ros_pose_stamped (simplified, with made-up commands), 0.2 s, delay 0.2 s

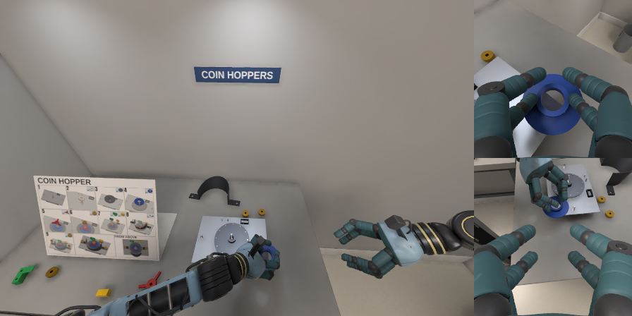R 286 -302 227, 20 76 -62, 97 -26 0, 38, tips 19 -27 131, 19 27 131, -19 27 131, -19 -27 131. L 344 -134 107, 38 -72 -58, -88 -47 0, 17, tips 19 18 129, 19 -15 128, -19 -27 131, -19 27 131. Base. Camera 137 -11 663, 77 -8 -63, -11 -99 0
right_pose: {position: {x: 0.2863, y: -0.3021, z: 0.2270}, orientation: {x: -0.714, y: -0.547, z: -0.346, w: 0.266}}
right_gripper: {position: 0.0375}
right_thumb: {thumb_x: 0.0186, thumb_y: -0.0269, thumb_z: 0.1307}
right_index: {index_x: 0.0186, index_y: 0.0269, index_z: 0.1311}
right_middle: {middle_x: -0.0186, middle_y: 0.0269, middle_z: 0.1308}
right_ring: {ring_x: -0.0186, ring_y: -0.0274, ring_z: 0.1306}
left_pose: {position: {x: 0.3439, y: -0.1338, z: 0.1069}, orientation: {x: 0.761, y: -0.457, z: 0.394, w: 0.237}}
left_gripper: {position: 0.0172}
left_thumb: {thumb_x: 0.0186, thumb_y: 0.0181, thumb_z: 0.1292}
left_index: {index_x: 0.0186, index_y: -0.0153, index_z: 0.1285}
left_middle: {middle_x: -0.0186, middle_y: -0.0271, middle_z: 0.1308}
left_ring: {ring_x: -0.0186, ring_y: 0.0271, ring_z: 0.1311}
base: {forward: 0.0000, left: 0.0000, turn_left: 0.000}

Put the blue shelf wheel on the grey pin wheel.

right_pose: {position: {x: 0.2863, y: -0.3020, z: 0.2270}, orientation: {x: -0.714, y: -0.547, z: -0.345, w: 0.266}}
right_thumb: {thumb_x: 0.0186, thumb_y: -0.0264, thumb_z: 0.1310}
right_index: {index_x: 0.0186, index_y: 0.0273, index_z: 0.1311}
right_middle: {middle_x: -0.0186, middle_y: 0.0276, middle_z: 0.1306}
right_ring: {ring_x: -0.0186, ring_y: -0.0277, ring_z: 0.1305}
left_pose: {position: {x: 0.4079, y: -0.0497, z: 0.1341}, orientation: {x: 0.785, y: -0.415, z: 0.407, w: 0.215}}
left_gripper: {position: 0.0171}
left_index: {index_x: 0.0186, index_y: -0.0150, index_z: 0.1282}
left_middle: {middle_x: -0.0186, middle_y: -0.0150, middle_z: 0.1281}
left_ring: {ring_x: -0.0186, ring_y: 0.0148, ring_z: 0.1281}
base: {forward: 0.0000, left: 0.0000, turn_left: -0.001}
